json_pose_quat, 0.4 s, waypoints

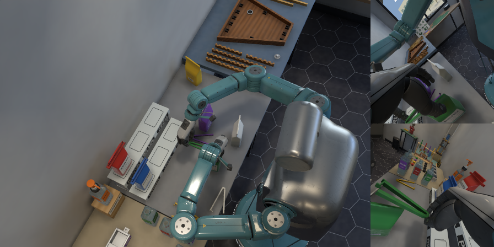R 513 11 186, -13 6 -99, 36 93 1, 6, tips 14 34 124, 21 58 126, 4 50 123. L 357 6 215, 0 1 -100, -8 100 1, 62, tips 15 -8 124, 21 -85 126, 4 -85 126. Base. Camera 155 553 1641, 25 -38 -89, -89 -45 -6
{"right": {"position": [0.513, 0.011, 0.186], "rotation": [0.070, -0.181, -0.981, -0.016], "gripper": 0.006, "thumb": [0.014, 0.034, 0.124], "index": [0.021, 0.058, 0.126], "middle": [0.004, 0.050, 0.123]}, "left": {"position": [0.357, 0.006, 0.215], "rotation": [0.002, -0.040, 0.999, 0.003], "gripper": 0.062, "thumb": [0.015, -0.008, 0.124], "index": [0.021, -0.085, 0.126], "middle": [0.004, -0.085, 0.126]}, "base": [0.000, 0.000, 0.000]}

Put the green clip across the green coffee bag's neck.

{"right": {"position": [0.560, -0.020, 0.235], "rotation": [0.068, -0.176, -0.982, -0.014], "gripper": 0.000, "thumb": [0.018, 0.047, 0.121], "index": [0.020, 0.044, 0.121], "middle": [0.004, 0.051, 0.123]}, "left": {"position": [0.357, 0.005, 0.215], "thumb": [0.016, -0.008, 0.124]}}
